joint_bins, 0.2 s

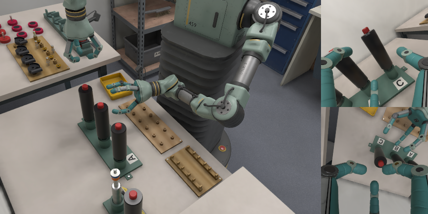R joints 108 38 -95 89 -116 118 126, 534 -223 315, 0 0 -100, 41 91 0, 34, tips 0 -25 132, 21 13 133, -21 12 132. L joints 56 12 -107 109 -18 -85 -146, 486 -137 155, 83 -56 0, -56 -83 0, 99, tips 0 57 147, 50 -29 147, -50 -29 146. Torso joints 325. Base. Camera 1047 434 871, -61 -39 -69, -59 81 7

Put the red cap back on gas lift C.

done
